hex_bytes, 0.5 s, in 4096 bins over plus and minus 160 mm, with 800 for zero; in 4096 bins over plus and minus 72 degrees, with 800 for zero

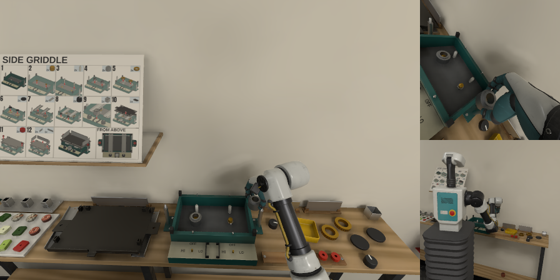R 168 527 489, 1 100 0, -41 0 91, 39, tips 15 20 124, 24 74 125, 6 73 125, -10 43 56, -22 41 51. Base. Head -13 28. Camera 680, 0 49 87, 100 0 0

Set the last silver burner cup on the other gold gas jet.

B169FBAE17F3801628C1681580A8027F37FE807800800800800800800800800800800800800800800
